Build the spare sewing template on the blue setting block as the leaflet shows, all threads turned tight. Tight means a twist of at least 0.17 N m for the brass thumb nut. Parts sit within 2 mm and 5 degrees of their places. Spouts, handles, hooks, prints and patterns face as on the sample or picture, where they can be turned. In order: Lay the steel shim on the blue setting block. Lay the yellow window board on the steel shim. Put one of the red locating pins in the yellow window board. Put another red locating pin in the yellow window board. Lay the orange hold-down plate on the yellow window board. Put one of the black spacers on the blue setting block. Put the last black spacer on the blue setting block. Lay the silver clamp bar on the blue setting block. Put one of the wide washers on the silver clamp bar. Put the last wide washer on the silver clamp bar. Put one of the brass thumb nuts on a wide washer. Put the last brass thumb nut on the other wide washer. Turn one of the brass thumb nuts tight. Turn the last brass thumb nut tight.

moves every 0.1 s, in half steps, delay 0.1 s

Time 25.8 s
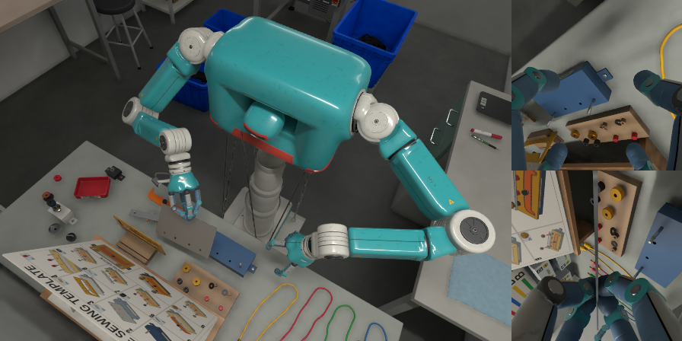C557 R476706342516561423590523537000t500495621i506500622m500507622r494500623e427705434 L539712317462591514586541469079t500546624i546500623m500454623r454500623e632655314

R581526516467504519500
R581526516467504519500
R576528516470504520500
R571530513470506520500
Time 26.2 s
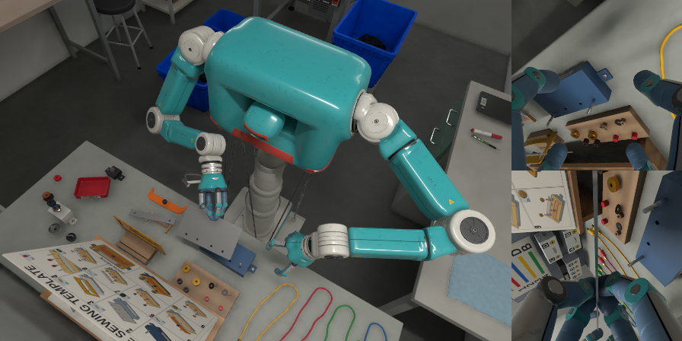C557 R494712345508543410586543527000t500495621i506500622m500507622r494500623e443716440 L539712317462591514586541469079t500546624i546500623m500454623r454500623e632655314

R559536506468508521500
R546546501469508522500
R528556494471508521500
R513558488472508520500
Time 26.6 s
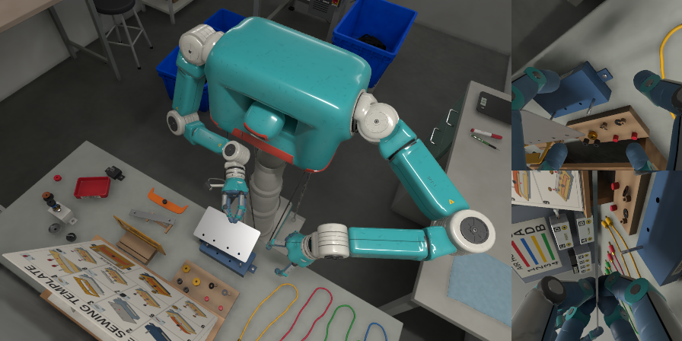C557 R506721346498522403580559512000t500495621i506500622m500507622r494500623e457722448 L539712317462591514586541469079t500546624i546500623m500454623r454500623e632655314

R505548489480506517500
R500532493487504512500
R498512497
R497500500
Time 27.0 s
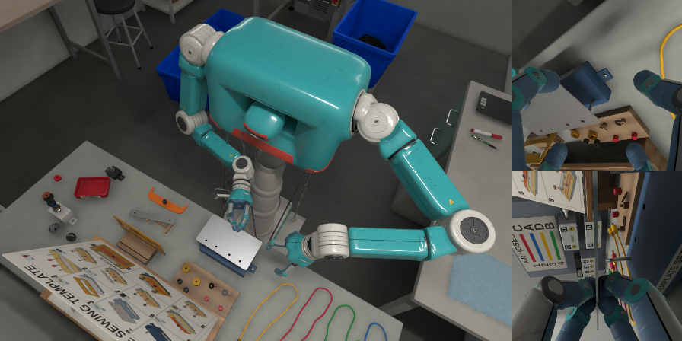C557 R507730343493509401573568501000t500495621i506500622m500507622r494500623e461722449 L539712317462591514586541469079t500546624i546500623m500454623r454500623e632655314

hold
hold
R500496500498500501500
hold
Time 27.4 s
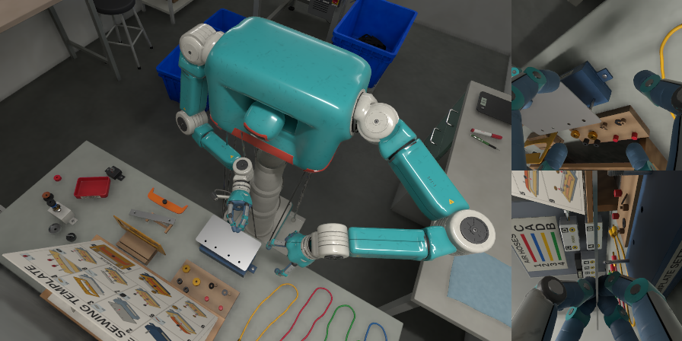C557 R506730343492509401573568500000t500495621i506500622m500507622r494500623e461722449 L539712317462591514586541469079t500546624i546500623m500454623r454500623e632655314

R500500500
R503502500t500527477i462500458r539500454
R504504499499498498500
R504504499500498497500
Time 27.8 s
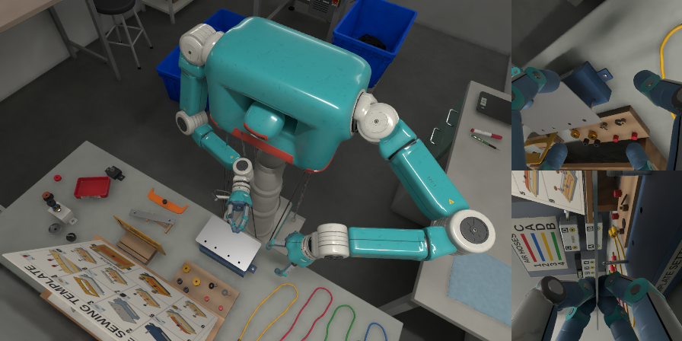C557 R507731343493508401573568500000t500495621i506500622m500507622r494500623e461722448 L539712317462591514586541469079t500546624i546500623m500454623r454500623e632655314

R503502500
hold
R501498502
hold
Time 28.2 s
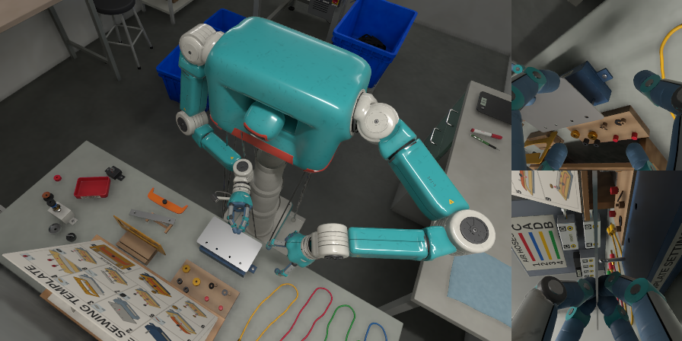C557 R507732343493509401574568501000t500494621i506500622m500507622r494500623e461722448 L539712317462591514586541469079t500546624i546500623m500454623r454500623e632655314

hold
R501500502
R501504502
R501506502
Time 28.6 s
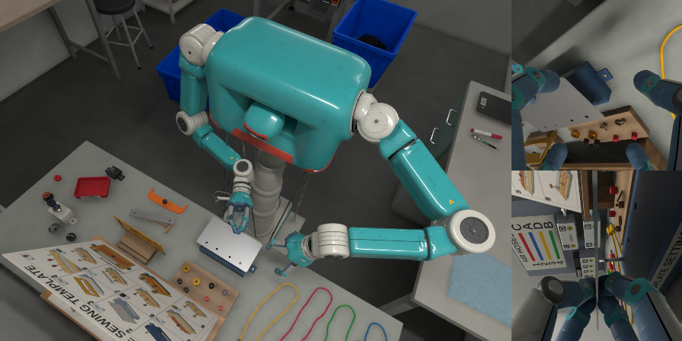C557 R507732343493509401574568501000t500494621i506500622m500507622r494500623e461722448 L539712317462591514586541469079t500546624i546500623m500454623r454500623e632655314

R501508502
R501510502
R501508502
R500508500
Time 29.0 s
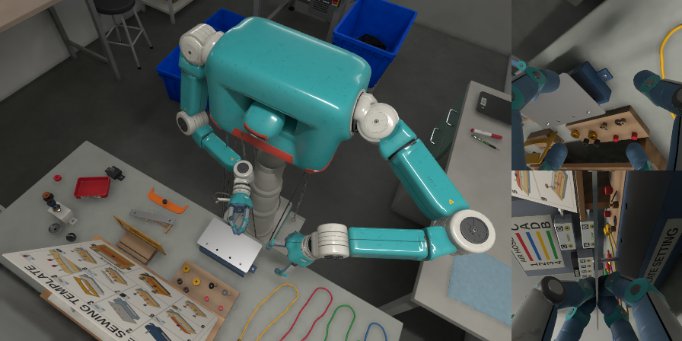C557 R507735343494509401574568501000t500494622i506500622m500507622r494500623e461722448 L539712317462591514586541469079t500546624i546500623m500454623r454500623e632655314

R500508500
R501508502
R501508502
R501508502
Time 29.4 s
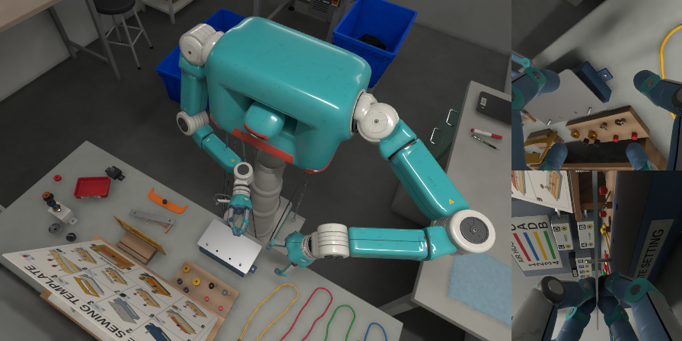C557 R507737343494509401574568501000t500494622i506500622m500507622r494500623e462722448 L539712317462591514586541469079t500546624i546500623m500454623r454500623e632655314

R501508502r539500452
R501508502
R501508502
R500508500
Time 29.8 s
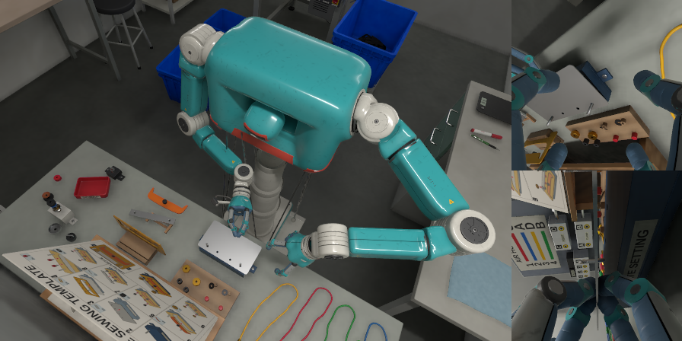C557 R507740343494509401574568501000t500494621i506500622m500507622r494500623e462722448 L539712317462591514586541469079t500546624i546500623m500454623r454500623e632655314

R500506500
R501502502
hold
hold
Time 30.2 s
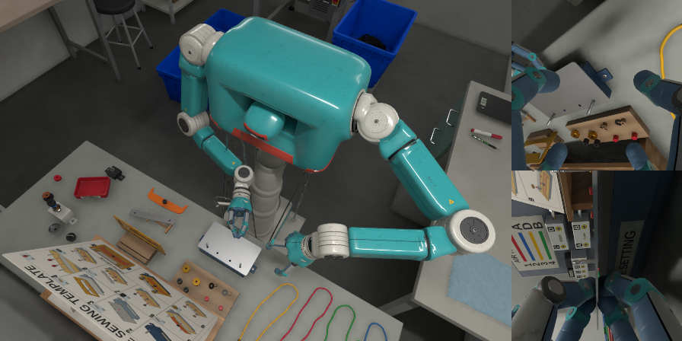C557 R507741343494509401574568501000t500494621i506500622m500507622r494500623e462722448 L539712317462591514586541469079t500546624i546500623m500454623r454500623e632655314

R500500503507500500500t500523482i465500466m500464465r536500461
R500500503516498498500t500511494i482500489m500482488r519500487
R501500504523498498500t500499500i501500500m500501500r499500500
R500502507526498498500t500498500i502500500m500502500r498500500
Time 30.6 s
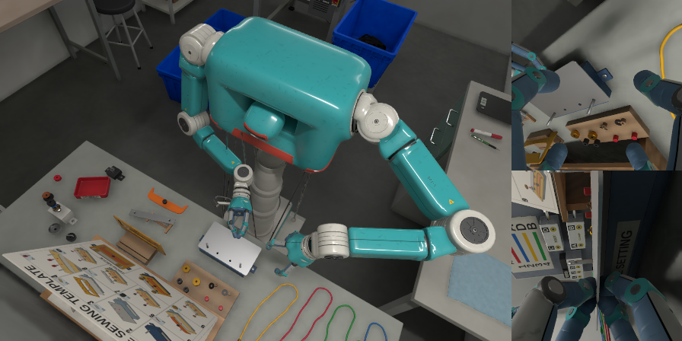C557 R507742343494516402574567507000t500494622i507500623m500507623r494500623e462723449 L539712317462591514586541469079t500546624i546500623m500454623r454500623e632655314

R503500515519498499500t500497499i503500499m500502499r498500499
R504498522510500500500t500497499i503500499m500503499r497500499
R503498528504500499500t500489500i510500499m500510499r488500499 L500496503
R503496528503500500500t500481501i520500499m500519500r480500500
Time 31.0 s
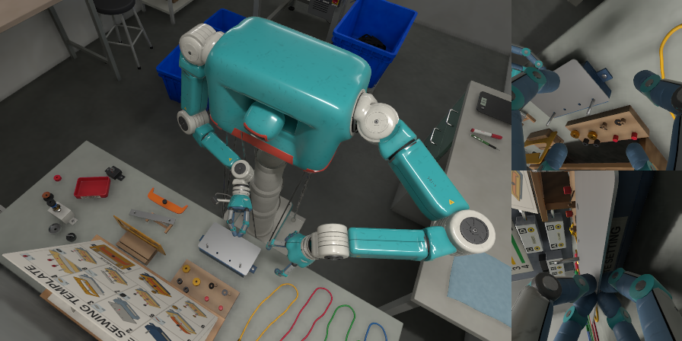C557 R508743346495528404575565515008t500490622i512500623m500511622r490500622e462723451 L539712317462591514586541469079t500546624i546500623m500454623r454500623e632655314

R500492527504500499500t500481502i522500500m500520501r480500501
R496482525506500495500t500487501i514500501m500514501 L500498500
R484464522512498489500
R467448519520496483500
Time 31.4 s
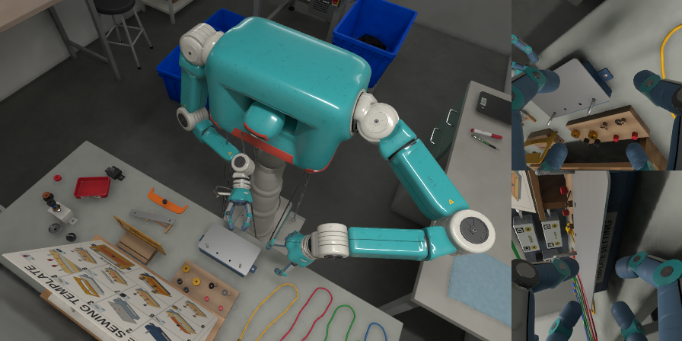C557 R507740352496533406576562518047t500470623i531500623m500530623r471500623e459722455 L539712317462591514586541469079t500546624i546500623m500454623r454500623e632655314

R443448507525494480500e424480484
R424458494528496477500r499500500e406470469
R413464486530496476500e403460465
R413462486531496478500
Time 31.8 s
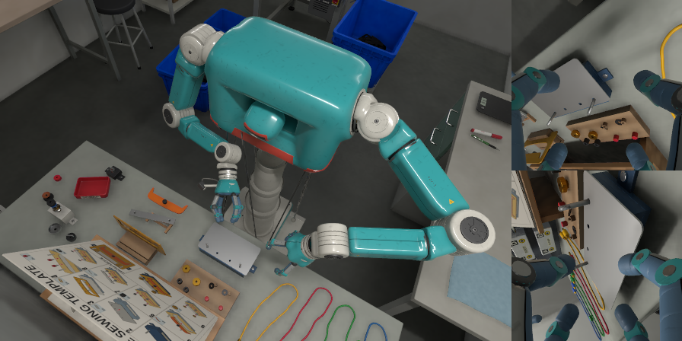C557 R494731353505550413584545531050t500468623i532500623m500531623r469500623e440716450 L539712317462591514586541469079t500546624i546500623m500454623r454500623e632655314

R415462488531498478500
R413464486532500479500
R413464486532500479500
R413464486533500481500
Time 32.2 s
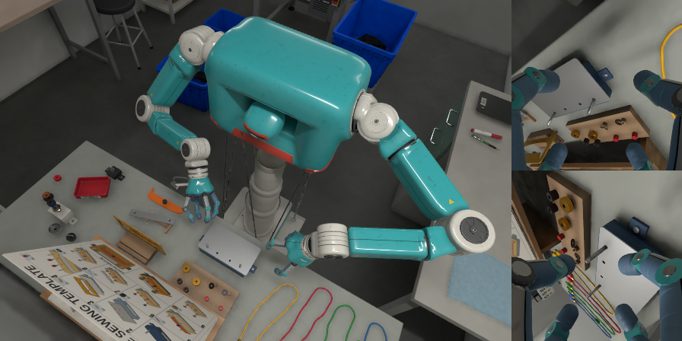C557 R475724350515567427589523539050t500468623i532500623m500531623r468500623e421702443 L539712317462591514586541469079t500546624i546500623m500454623r454500623e632655314

R413464486533500481500
R416464487533502481500e449432478
R413464486534502483500e461438477
R416466487534502485500
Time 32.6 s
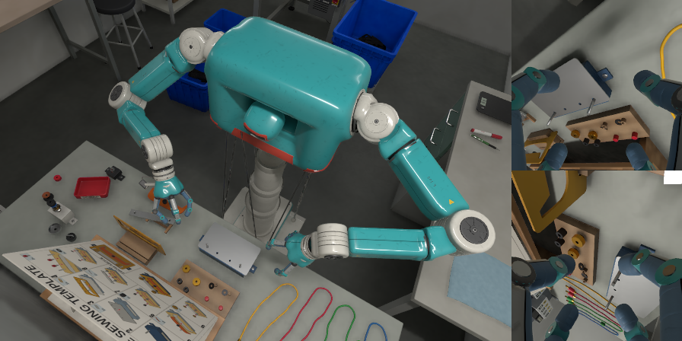C557 R456717347524580445591501541050t500468623i532500623m500531623r468500623e409687438 L539712317462591513586541469079t500546624i546500623m500454623r454500623e632655314

R418466486534504485500
R422474485534504485500
R434496481535504487500
R452518478532504489500
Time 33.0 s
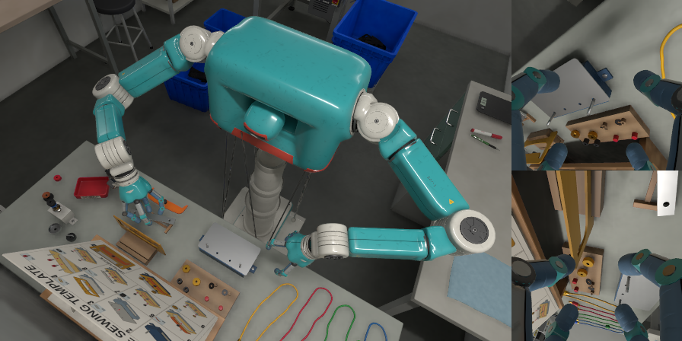C557 R438712344532588466591481536050t500468623i532500623m500531623r468500623e405677430 L539712317462591514586541469079t500546624i546500623m500454623r454500623e632655314

R471530481524504492500
R486528488516502495500
R498514497
hold
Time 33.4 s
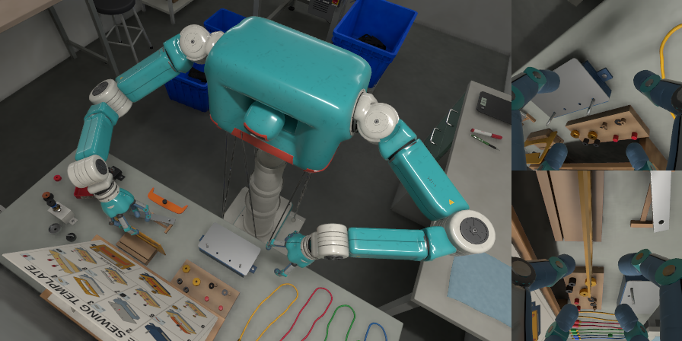C557 R432717340536591480591470530050t500468623i532500623m500531623r468500623e407677423 L539712317462591514586541469079t500546624i546500623m500454623r454500623e632655314

R501498502
hold
hold
hold
R496508498t500505500i495500500m500495500r506500500
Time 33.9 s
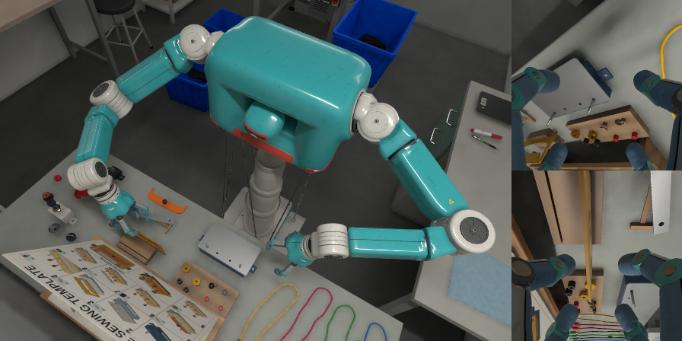C557 R432718340536591480591471530050t500468623i532500623m500531623r468500623e407677423 L539712317462591514586541469079t500546624i546500623m500454623r454500623e632655314

R492520496500502500500
R494528495t500505500i495500500m500495500
R495528496t500505500i495500500m500494500r506500500
R499524498t500505500i495500500m500495500r506500500
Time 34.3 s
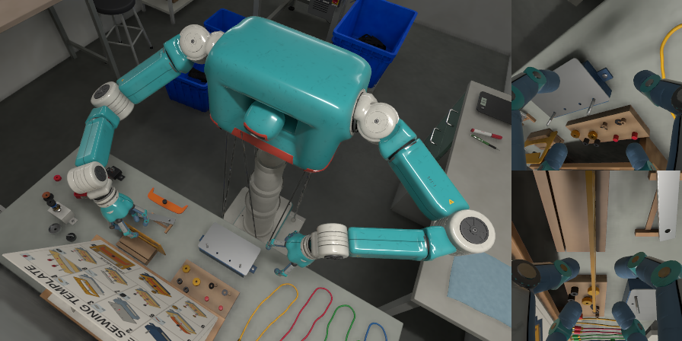C557 R431723339536591479591471529040t500474623i527500623m500527623r474500623e409679422 L539712317462591514586541469079t500546624i546500623m500454623r454500623e632655314

R498520501t500505500i495500500m500494500r506500500
R501510502t500505500i495500500m500494500r506500500
R501502502t500505500i495500500m500494500r506500500
Rt500505500i495500500m500494500r506500500
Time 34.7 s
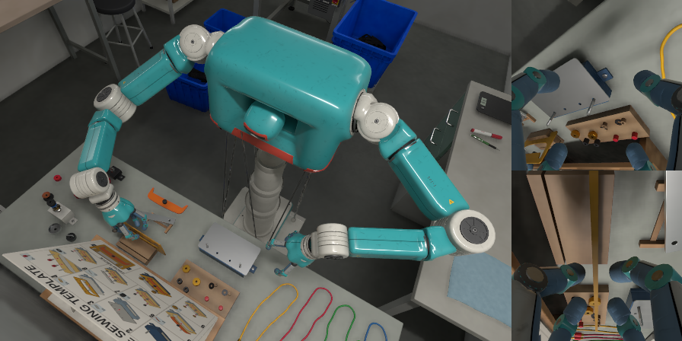C557 R431726339536591479591471529027t500480623i521500623m500520624r480500624e409680422 L539712317462591514586541469079t500546624i546500623m500454623r454500623e632655314

Rt500505500i495500500m500494500r506500500
Rt500505500i494500500m500494500r506500500
Rt500505500i494500500m500494500r506500500
Rt500505500i494500500m500494500r507500500
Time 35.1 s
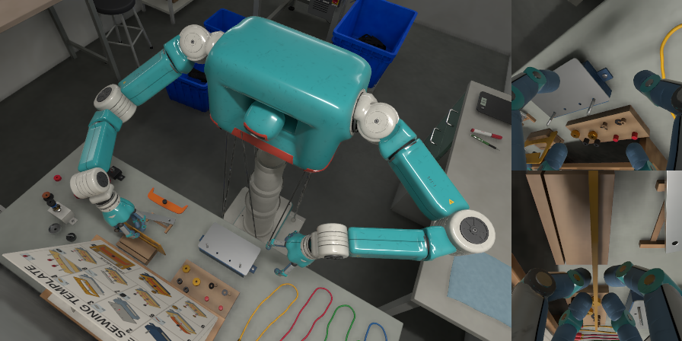C557 R431727339536591479591471529014t500486623i516500624m500514624r487500624e409680422 L539712317462591514586541469079t500546624i546500623m500454623r454500623e632655314

Rt500505499i494500499m500494499r507500499
Rt500505500i494500500m500493499r507500499
Rt500505500i494500500m500498499r502500499
Rt500506497i490500495m500489494r512500494
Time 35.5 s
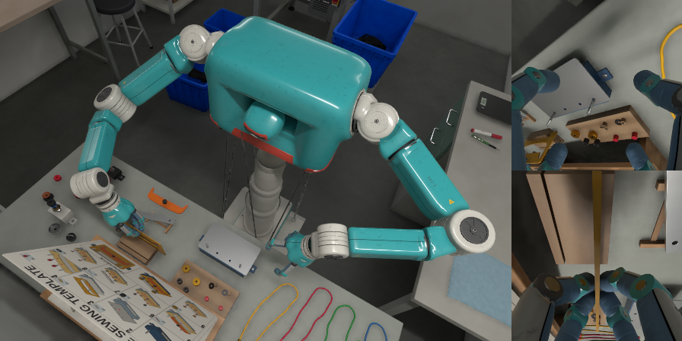C557 R431726339536591479591471529006t500491624i510500624m500510625r491500625e409680422 L539712317462591514586541469079t500546624i546500623m500454623r454500623e632655314

Rt500518487i473500479m500471478r530500477
Rt500527475i463500461m500460460r540500458
Rt500529473i462500457m500460455r541500453
R501494502i463500459m500460457
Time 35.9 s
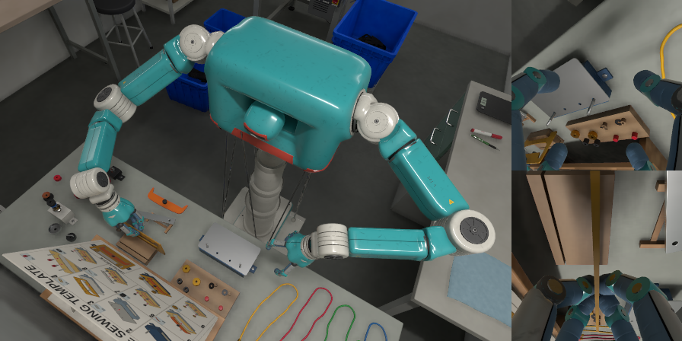C557 R431727339536591479591471529001t500493622i507500622m500507623r493500623e409680422 L539712317462591514586541469079t500546624i546500623m500454623r454500623e632655314

R501484502t500527476r540500455
R501472502
R507456503496500501500
R518448504491500501500
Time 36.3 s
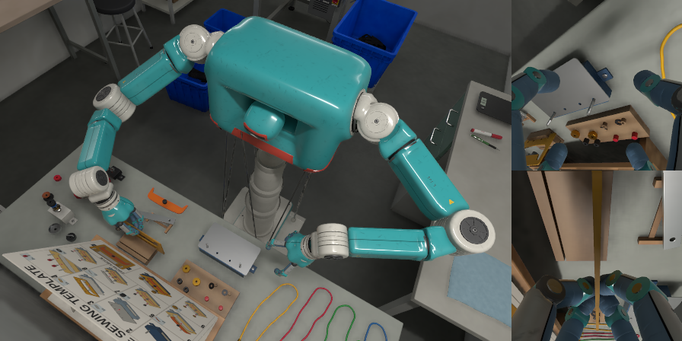C557 R431723339536591479591471529000t500494622i507500622m500507623r493500623e408678423 L539712317462591514586541469079t500546624i546500623m500454623r454500623e632655314

R541464505482498506500
R560490508471496508500
R571502510465496510500
R574504510465498510500
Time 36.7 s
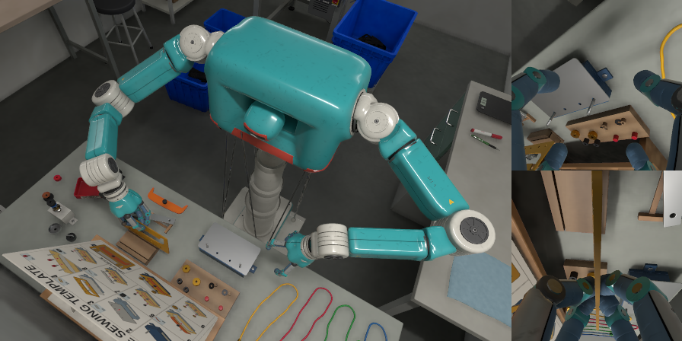C557 R440718340532588465592480535000t500494622i507500622m500507623r493500623e408682429 L539712317462591514586541469079t500546624i546500623m500454623r454500623e632655314

R574504510465498510500
R574504510467498512500
R573502509467498512500
R575504508468500514500
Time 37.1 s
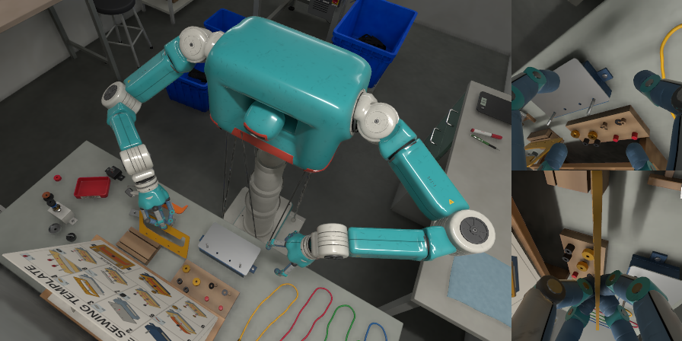C557 R456719341526579445592498539000t500494622i507500622m500507623r493500623e412690435 L539712317462591514586541469079t500546624i546500623m500454623r454500623e632655314

R575504508466500515500
R573504509467500516500
R570504508467502516500e561564515
R572504507469502518500e569564517
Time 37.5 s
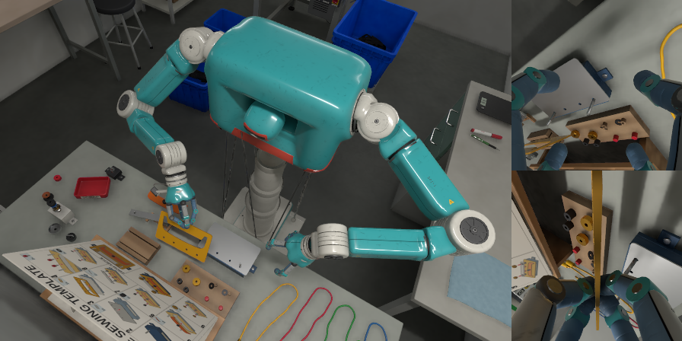C557 R472720342518566427591517538000t500494622i507500622m500507623r493500623e422703438 L539712317462591514586541469079t500546624i546500623m500454623r454500623e632655314

R572506507469502518500
R572504507469504518500
R570506508470506520500
R572504507470506520500
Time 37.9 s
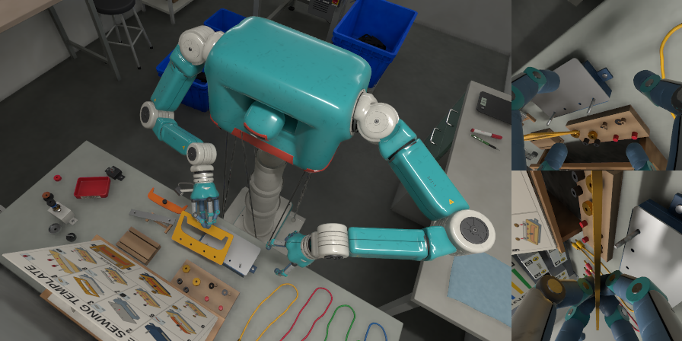C557 R488721343509549413588537530000t500494622i507500622m500507623r493500623e439714442 L539712317462591514586541469079t500546624i546500623m500454623r454500623e632655314

R571504505471506521500
R568508505471506521500i463501459m499461457r540501454
R556518502471508521500
R539526496471508521500
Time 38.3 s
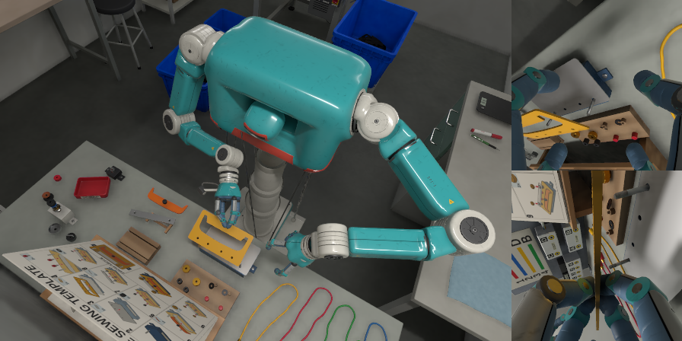C557 R503723344499530405582555517000t500494622i507500622m500507623r493500623e456721447 L539712317462591514586541469079t500546624i546500623m500454623r454500623e632655314

R521528495477506516500
R506524495485504511500
R499514498492502506500
hold
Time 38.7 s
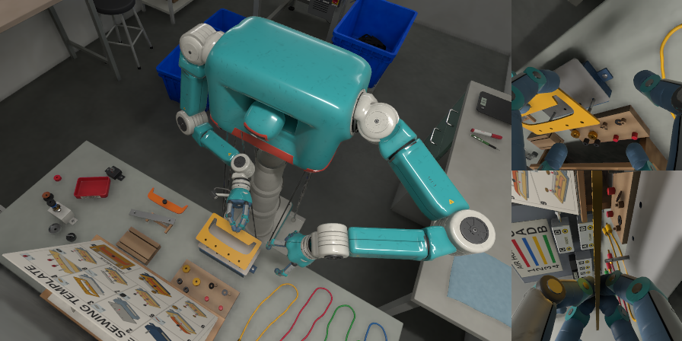C557 R506729343493516402576564505000t500494622i507500622m500507623r493500623e461722449 L539712317462591514586541469079t500546624i546500623m500454623r454500623e632655314

hold
Rt499526477i463501458m499461457r541501454
Rt499526477i463501458m499461457r541501454
Rt499526477i463501458m499461457r541501454
Rt499526477i463501458m499461457r541501454
R499496498t499526477i463501458m499461457r541501453
Rt499526477i463501458m499461457r541501453
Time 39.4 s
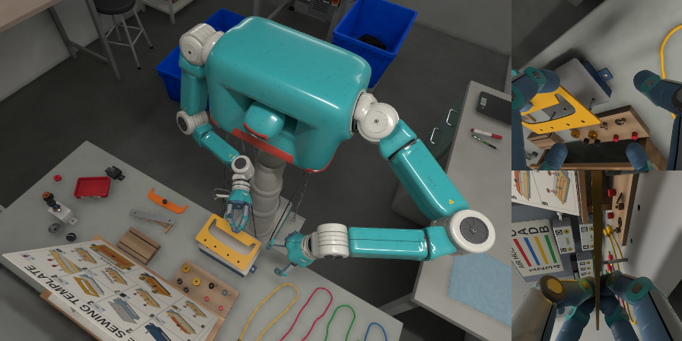C557 R506729343493515401576565504000t500494622i507500622m500507623r493500623e461722448 L539712317462591514586541469079t500546624i546500623m500454623r454500623e632655314

Rt499526477i463501458m499461457r541501453
Rt499526477i463501458m498461457r541501453
Rt499526477i463501458m498461457r541501453
R501498502t499526477i463501458m498461457r541501453
R503500500502498499500t499526477i463501458m498461457r541501453
R503502498503496498500t499526477i463501458m498461457r541501453
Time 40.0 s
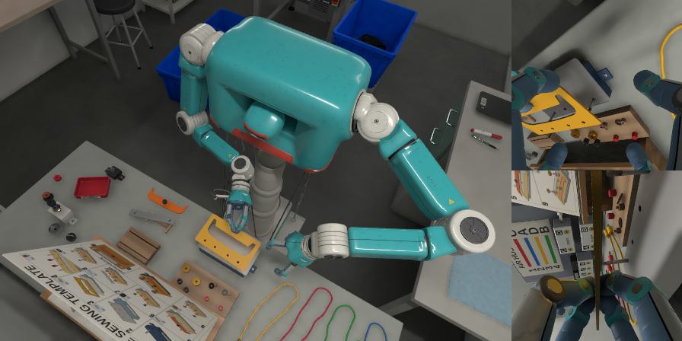C557 R506729343493515401576565504000t500494622i507500622m500507623r493500623e461722448 L539712317462591514586541469079t500546624i546500623m500454623r454500623e632655314

R503502498503494498500t499526477i463501458m498461457r541501453
Rt499526477i463501458m498461457r541501453
Rt499526477i463501458m498461457r541501453
Rt499526477i463501458m498461457r541501453
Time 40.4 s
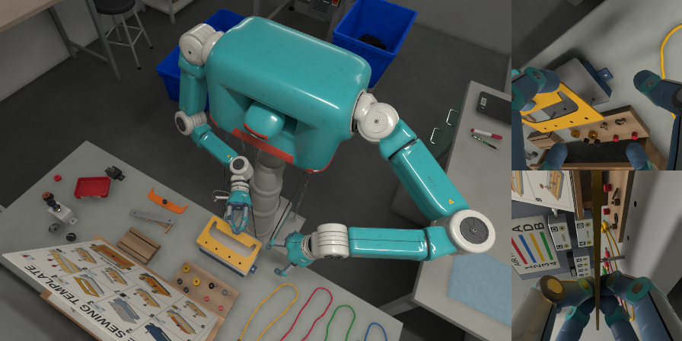C557 R507730342496517402577563508000t500494622i507500622m500507623r493500623e460722448 L539712317462591514586541469079t500546624i546500623m500454623r454500623e632655314

R500498500t499526477i463501458m498461457r541501453
R500498500t499526477i463501458m498461457r541501453
R500500500t499526477i463501458m498461457r541501453
R501504502t499526477i463501458m498461457r541501453
R501508502t499526477i463501458m498461457r541501453
R501510502t499526477i463501458m498461457r541501453
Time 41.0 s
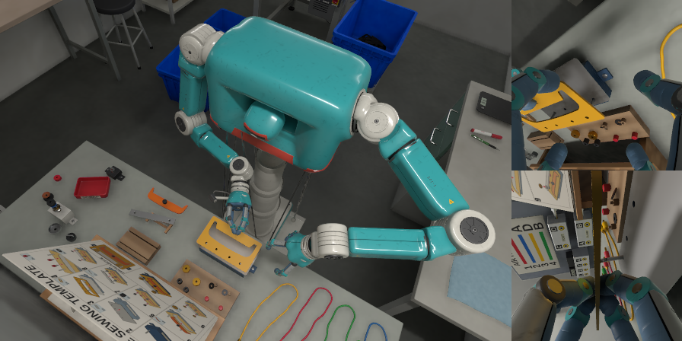C557 R507731342496517402577563508000t500494622i507500622m500507623r493500623e460722448 L539712317462591514586541469079t500546624i546500623m500454623r454500623e632655314

R501510502t499526478i463501458m498461457r541501453
R500510500t499526478i463501458m498460457r541501453
R500508500t499526478i463501458m498461457r541501453
R500508500501500502500t499526478i463501458m498461457r541501453
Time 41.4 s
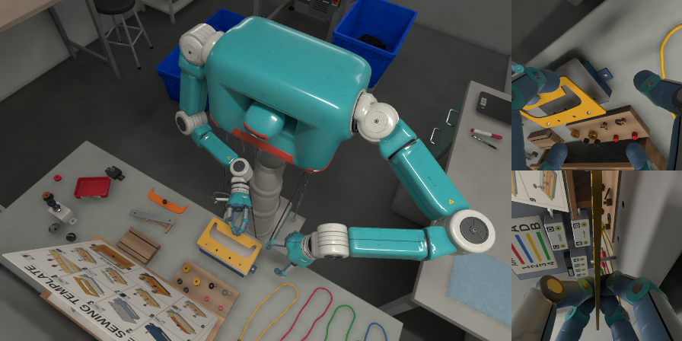C557 R507733342496517402577563508000t500494622i507500622m500507623r493500623e460722448 L539712317462591514586541469079t500546624i546500623m500454623r454500623e632655314

R500510500t499526478i463501459m498461457r541501453
R500508500t499526478i463501459m498461457r541501453
R500510500t499526478i463501459m498460457r541501453
R500506500t499526478i463501459m498460457r541501453
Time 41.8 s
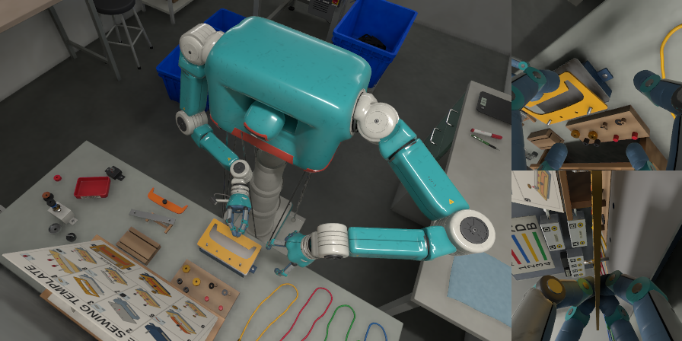C557 R507736342496518402577564509000t500494622i507500622m500507623r493500623e461722448 L539712317462591514586541469079t500546624i546500623m500454623r454500623e632655314

Rt499525478i463501458m498461457r541501452
R500498500t499525478i463501458m498461457r541501452
Rt499525478i463501458m498461457r541501452
Rt499525478i463501458m498461457r541501452
Rt499525478i463501458m498461457r541501452 Lt500481499i485500500m500515500r515500500
Rt499525479i463501459m498461457r541501453 Lt500485504i488500502m500512502r512500502
